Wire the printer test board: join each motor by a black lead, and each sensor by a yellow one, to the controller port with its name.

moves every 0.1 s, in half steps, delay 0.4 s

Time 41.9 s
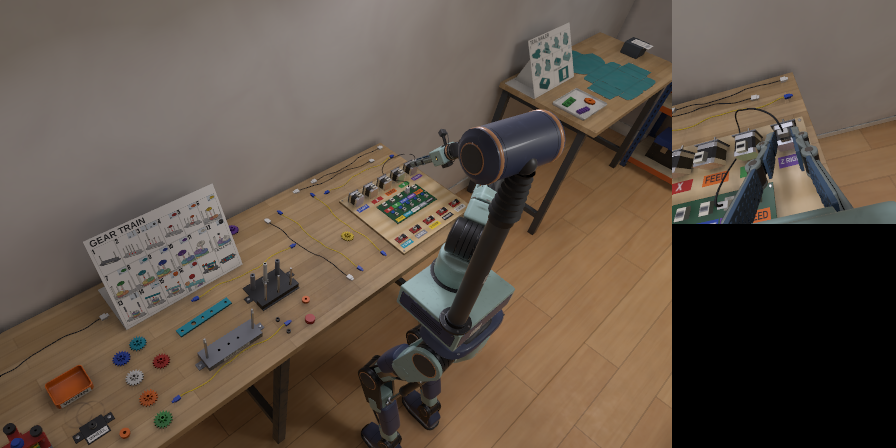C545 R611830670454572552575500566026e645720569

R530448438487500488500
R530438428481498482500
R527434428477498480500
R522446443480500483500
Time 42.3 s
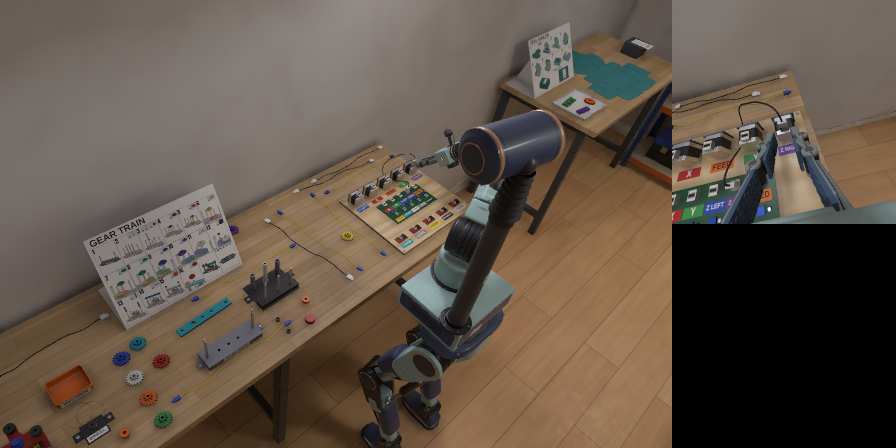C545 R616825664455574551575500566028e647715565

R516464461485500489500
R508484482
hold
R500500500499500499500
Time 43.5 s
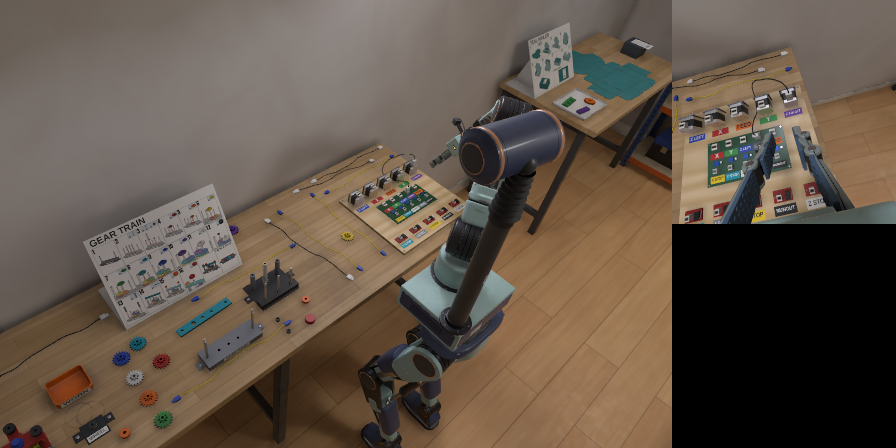C545 R623807647468587537575500566032e631692553

R493436501496472496500
R502448496496466496500
R507462493495464494500
R510476491496466493500
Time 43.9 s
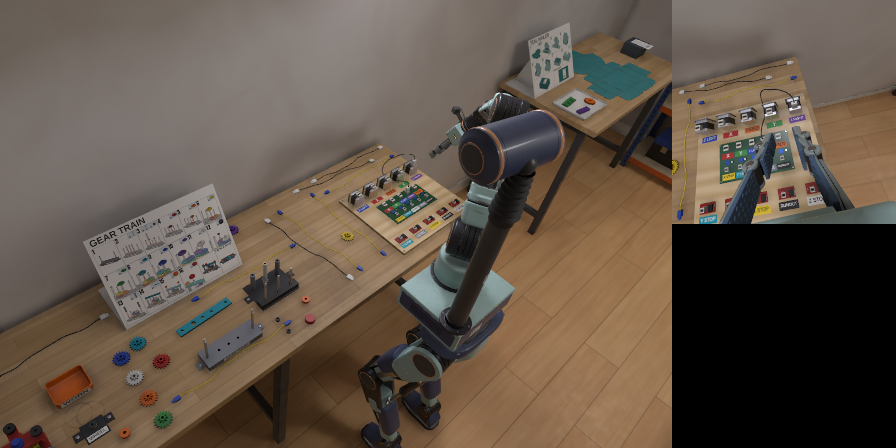C545 R620794648467588535572500570032e627688550

R509486492498476494500
R507492496497484497500
R503496497
hold
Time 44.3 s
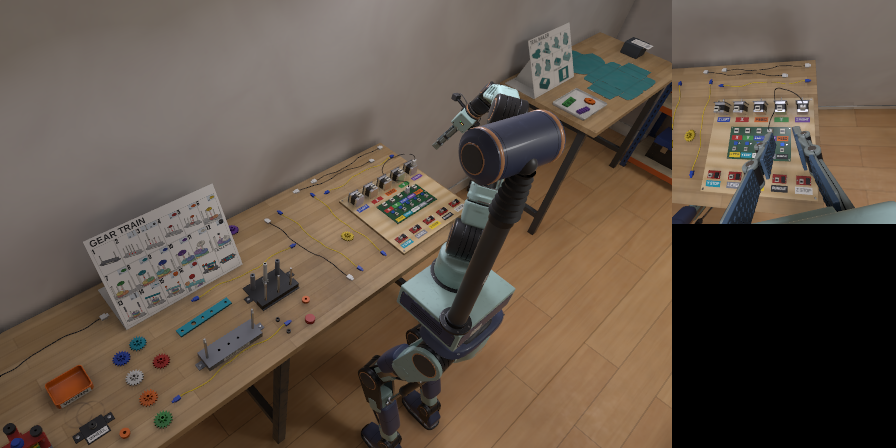C545 R621783647463591522550500586032e627689551

hold
hold
hold
B509500500
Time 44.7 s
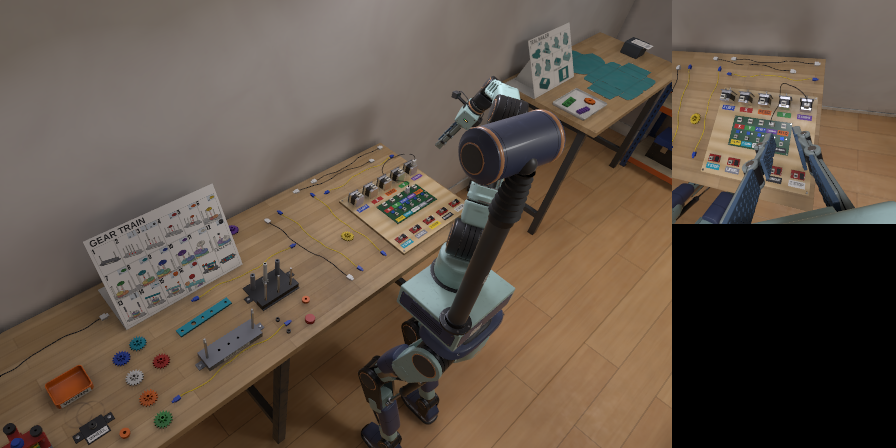C545 R622782646463591518544500590032e628690552

B525499500
B538499500
B541499500
B533499500
B517499500
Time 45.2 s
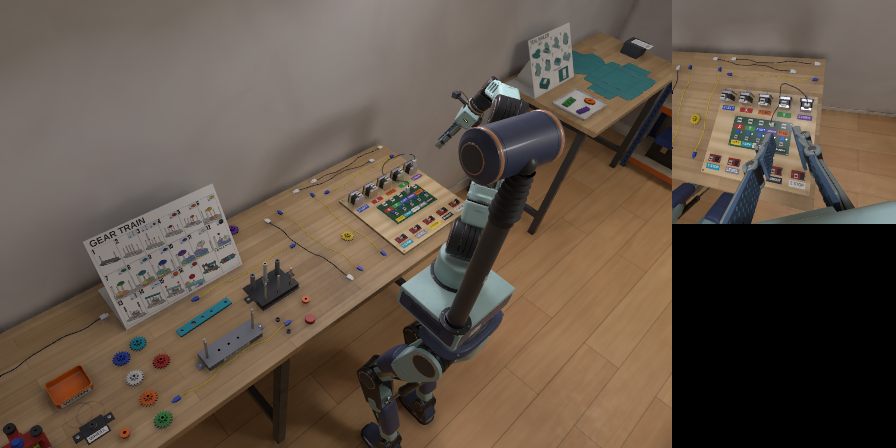C545 R621782646463591518544500590032e627690553

hold
hold
hold
hold
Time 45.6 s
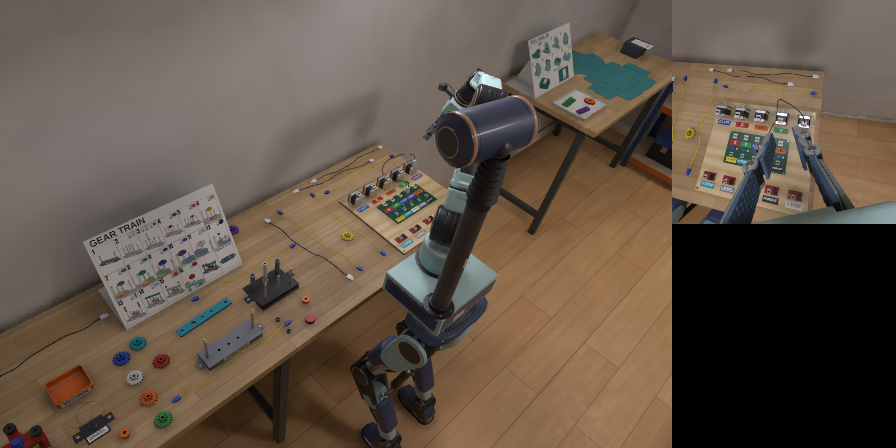C545 R610782659463591518544500590032e617690565

hold
hold
R494502502499496499500
R487502506498488494500
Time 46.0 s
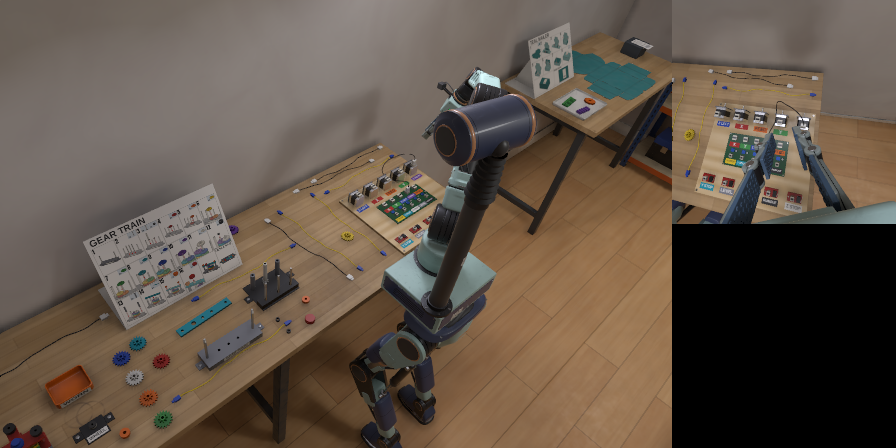C545 R611782660463591518544500590032e617690566

R475506511496478487500
R461508516494470481500
R442512522493460471500
R429516528494454463500
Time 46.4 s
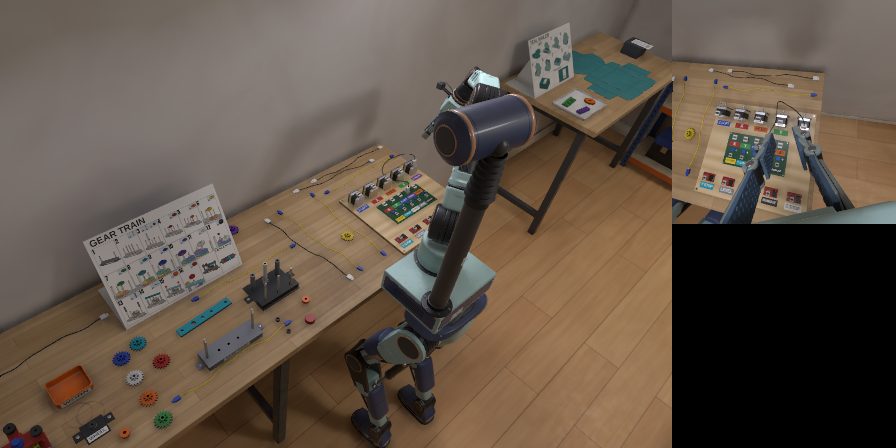C545 R610783660464592516542501591032e617690566

R415520530497454457500
R408524529500456455500
R406534527506456452500
R411548526508460452500
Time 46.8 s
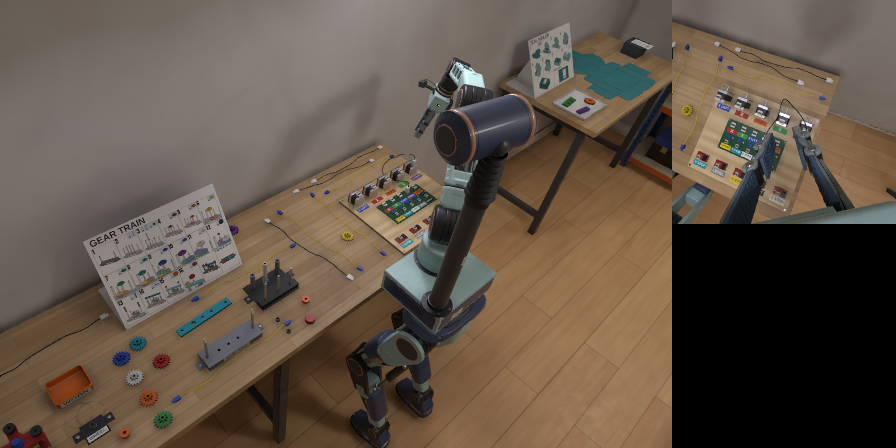C545 R600784664477597504518500598032e610696574

R416564526513464451500
R419578526517464450500
R422588527520464450500
R428592527523464453500
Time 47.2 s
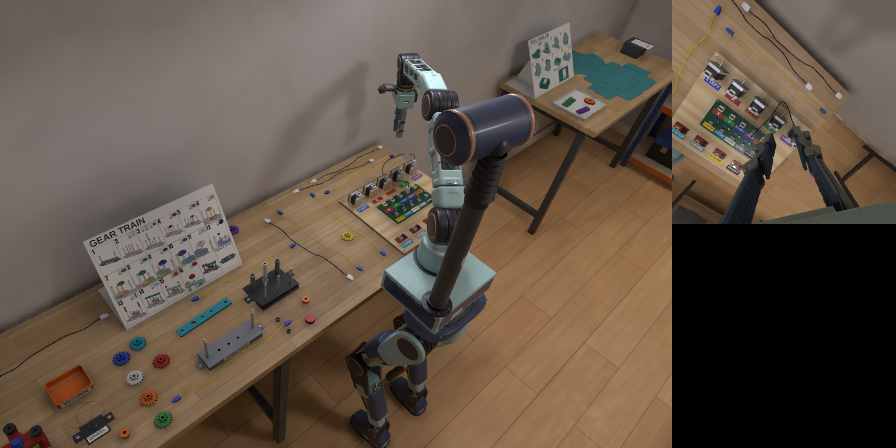C545 R581791671511599502484500599032e589706583

R438590526524468460500
R451584523522474467500
R466578519517480477500
R481572517512486487500
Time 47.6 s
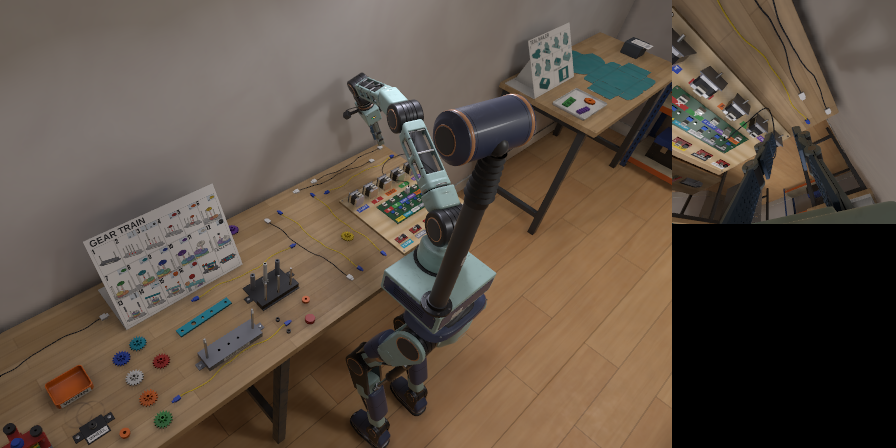C545 R564807677544588520458500591032e566719584

R498556513507492493500
R505542506
R505528503
R504516502
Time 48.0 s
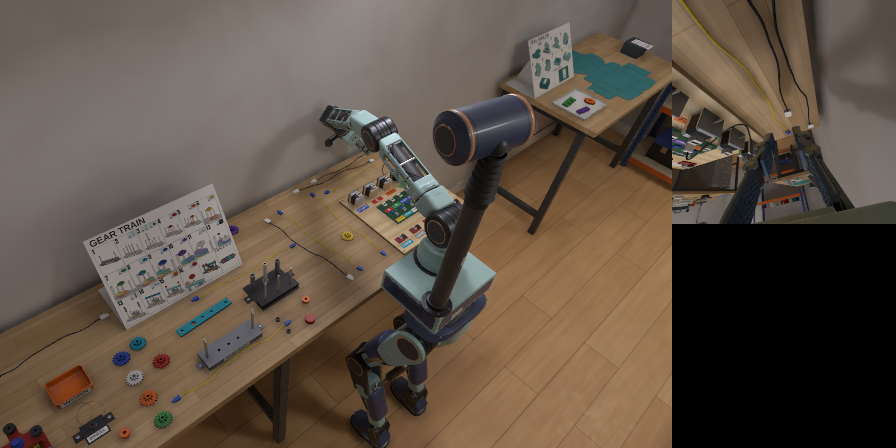C545 R553824682556573539442501582032e549735582

R503508500
hold
hold
hold
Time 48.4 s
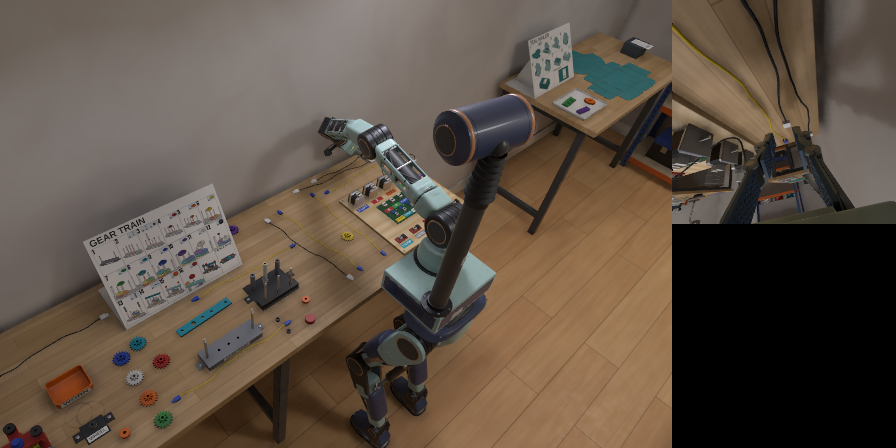C545 R554832683557570542440500580032e547742582

hold
R507506507499500501500
R517516517497500503500
R532528530495500507500
R539536538494498508500
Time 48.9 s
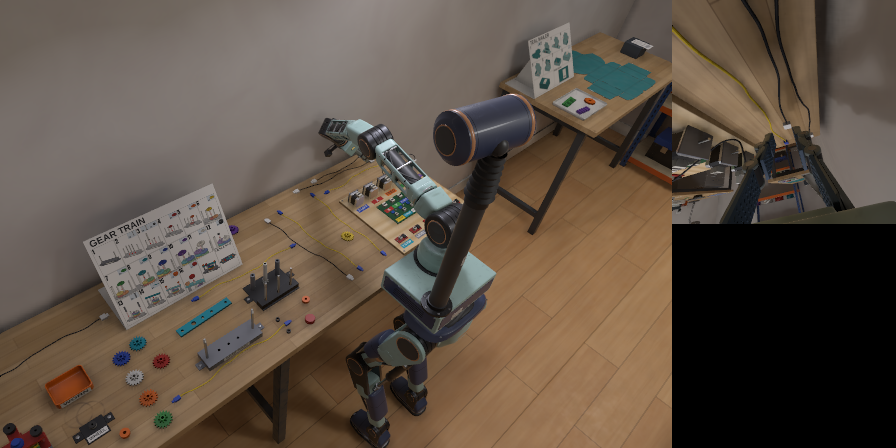C545 R554833683557571542440500580032e547743582

R539536538494498508500
R531536532495498507500
R523532523
R513528515
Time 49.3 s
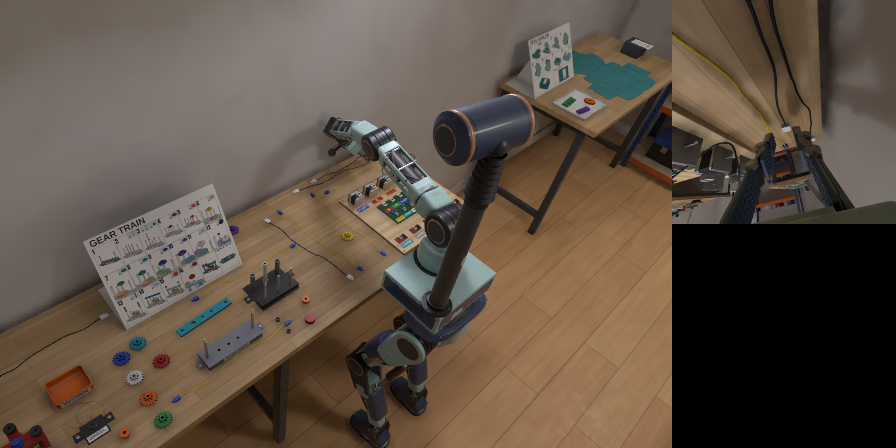C545 R559837688554574540440500580032e550746585

R509520510
R508524509
hold
R507524505500500500490
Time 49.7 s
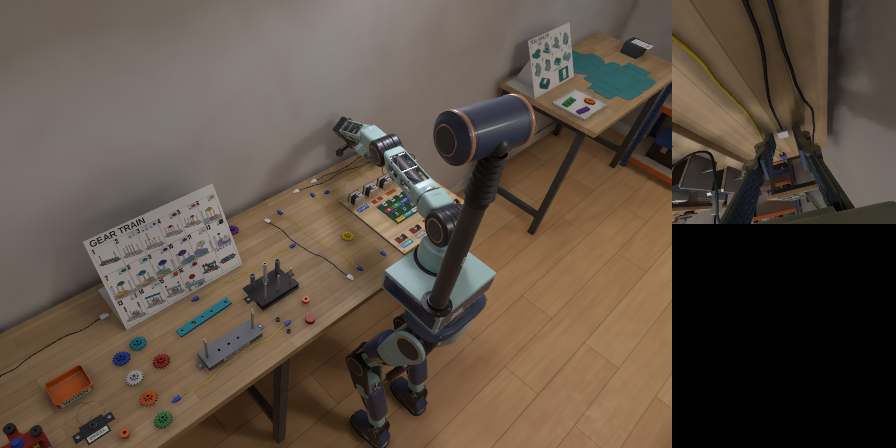C545 R565843693551577539439500580032e558756590

R507524505500500500490
R507524505501500501490
R505524503501500501476
hold
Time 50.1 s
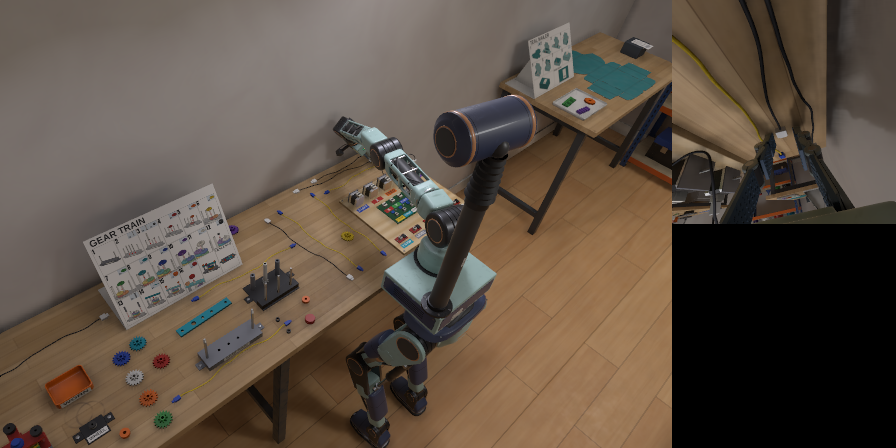C545 R565843694552576539440501580032e559759591

hold
hold
hold
hold
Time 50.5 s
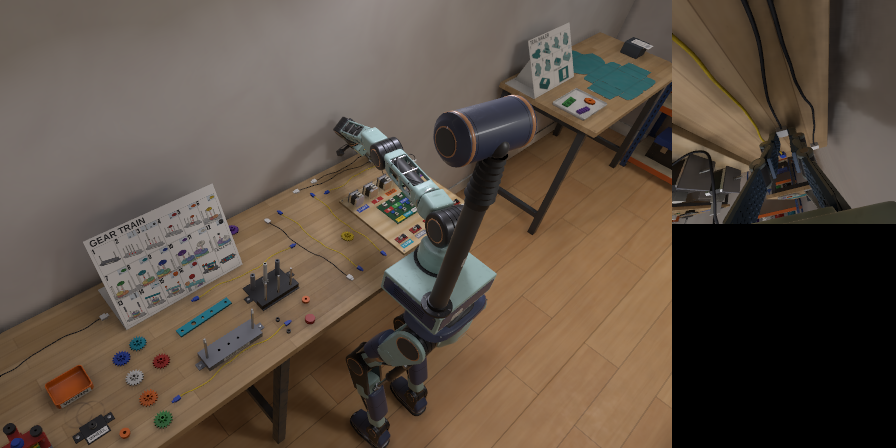C545 R566844694552576539440500580017e559759591

hold
R500510503
R497496500500500500500
R495486497
R492476491
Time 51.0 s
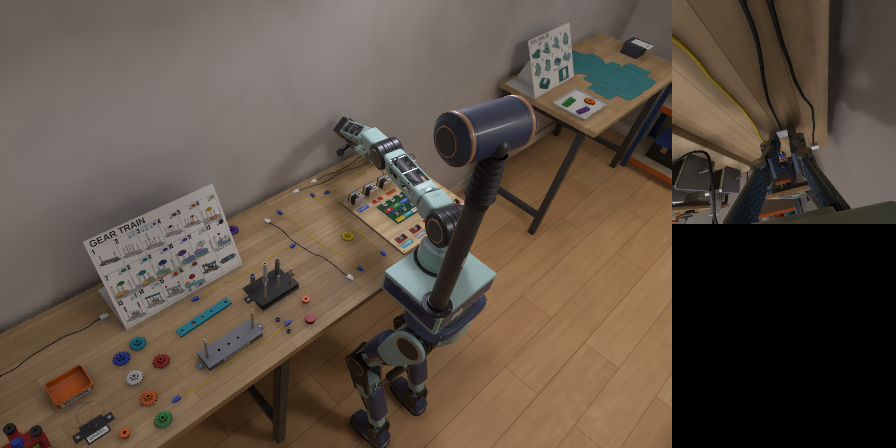C545 R566844694552576539440500580016e559759591

R484468485500498500500
R479464479
R470456473500496500500
R465450467500496500500
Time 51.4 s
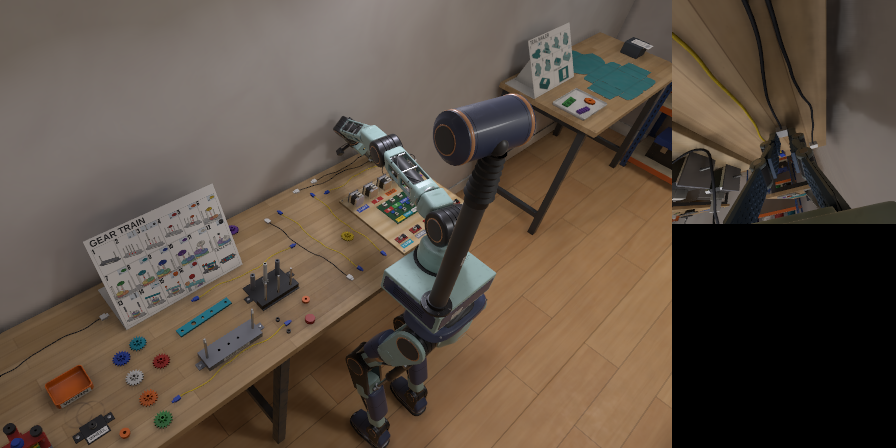C545 R565841693552576539440500580016e558754590

R458440459499494499500
R455434452499494499500
R446426446499492499500
R441424440499492499500
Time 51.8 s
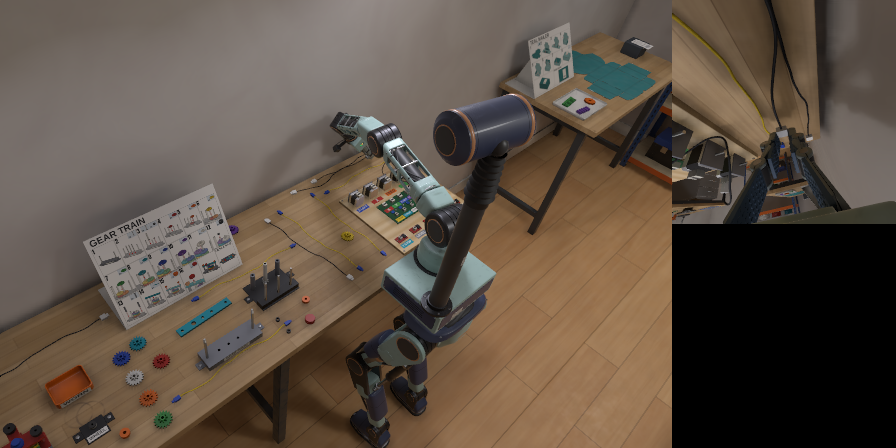C545 R560833689551576541438500578016e554744587

R434420435500490497500
R432420432501490499500
R430418431500490500500
R433420431499490499500
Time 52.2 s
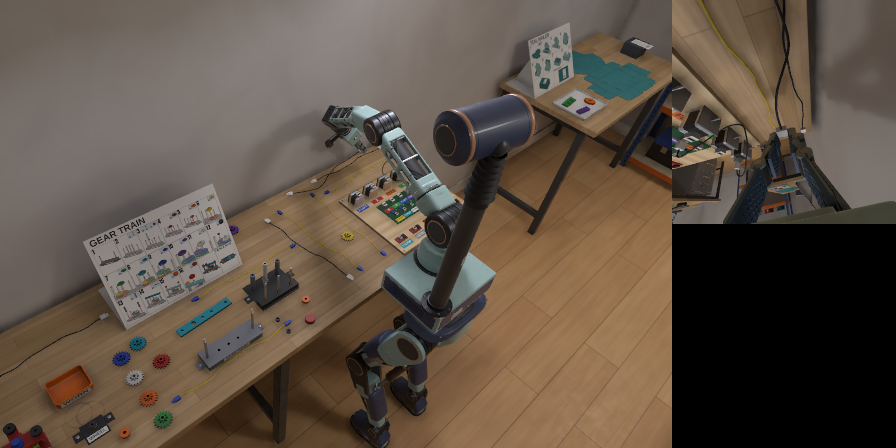C545 R548816677548576544433500574016e548722576

R433420431499490499500
R432420429499490499500
R436418434499490499500
R437414435500488500500
